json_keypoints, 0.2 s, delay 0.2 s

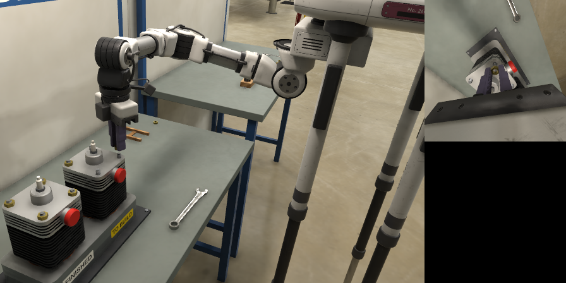R 565 454 248, 0 0 -100, -92 39 0, 16. Base. Camera 100 1104 695, 28 -83 -48, -93 -36 8
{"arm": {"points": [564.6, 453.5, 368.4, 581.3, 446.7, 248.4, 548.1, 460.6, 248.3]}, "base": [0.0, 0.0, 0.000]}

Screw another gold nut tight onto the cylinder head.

{"arm": {"points": [564.9, 452.6, 357.3, 574.1, 449.0, 237.3, 555.6, 456.7, 237.3]}}
